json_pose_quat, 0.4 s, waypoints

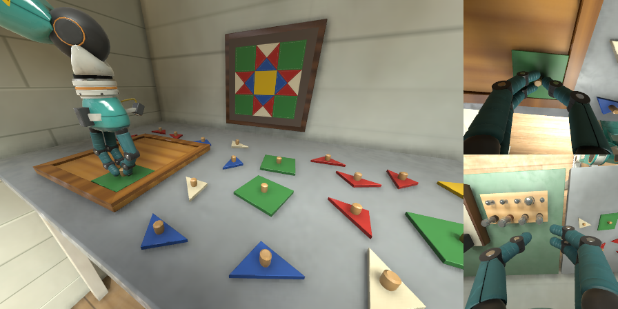R 375 -541 296, -1 0 -100, 0 100 0, 28, tips 0 -23 145, 12 22 147, -12 22 147. L 348 387 42, 0 0 -100, 6 -100 0, 4, tips 0 10 146, 12 -9 147, -12 -12 148. Base. Camera 184 41 209, 82 40 -41, 44 -90 0
{"right": {"position": [0.375, -0.541, 0.296], "rotation": [0.007, -0.001, -1.000, 0.001], "gripper": 0.028, "thumb": [0.000, -0.023, 0.145], "index": [0.012, 0.022, 0.147], "middle": [-0.012, 0.022, 0.147]}, "left": {"position": [0.348, 0.387, 0.042], "rotation": [0.001, -1.000, -0.030, -0.001], "gripper": 0.004, "thumb": [0.000, 0.010, 0.146], "index": [0.012, -0.009, 0.147], "middle": [-0.012, -0.012, 0.148]}, "base": [0.000, 0.000, 0.000]}

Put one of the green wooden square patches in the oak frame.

{"right": {"gripper": 0.029, "thumb": [0.000, -0.024, 0.145], "index": [0.012, 0.023, 0.147], "middle": [-0.012, 0.023, 0.147]}, "left": {"position": [0.348, 0.387, 0.047], "gripper": 0.014, "thumb": [0.000, 0.016, 0.146], "index": [0.012, -0.015, 0.147], "middle": [-0.012, -0.017, 0.148]}}
